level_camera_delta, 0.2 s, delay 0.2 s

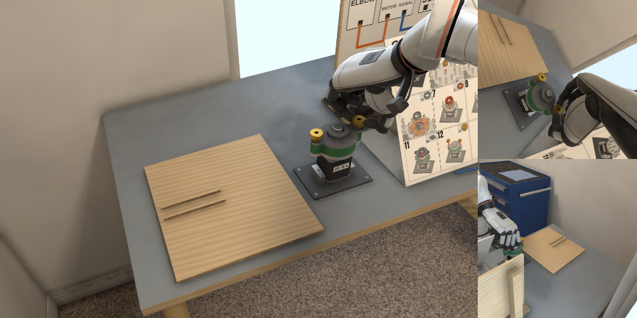R 211 514 652, 18 97 18, -72 1 69, 5, tips 24 47 153, 26 86 154, 9 61 100, -14 57 89, -30 57 80. Camera 635, -5 67 74, 100 7 0

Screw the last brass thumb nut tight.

R499498497501542500495t503513494i501489496m500500493r499501493l500501495
